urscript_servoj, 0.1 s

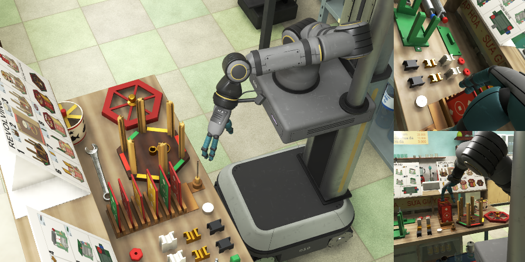R joints -105 51 -99 112 78 63 -50, 414 259 217, -10 1 -100, 81 58 -7, 81, tips 13 -10 103, 18 89 104, 3 90 105. Torso joints 537. Base. Camera 807 1164 1507, -21 -59 -78, -95 32 1
servoj([-1.8328, 0.8825, -1.7321, 1.9557, 1.3571, 1.0910, -0.8742])
rq_move(0)
set_thumb([0.013, -0.010, 0.103])
set_index([0.018, 0.089, 0.104])
set_middle([0.003, 0.090, 0.105])
set_torso([0.537])
set_base([0.000, 0.000, 0.0000])

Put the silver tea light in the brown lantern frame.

servoj([-1.8354, 0.8809, -1.7356, 1.9592, 1.3568, 1.0916, -0.8768])
set_base([0.029, 0.026, 0.0374])
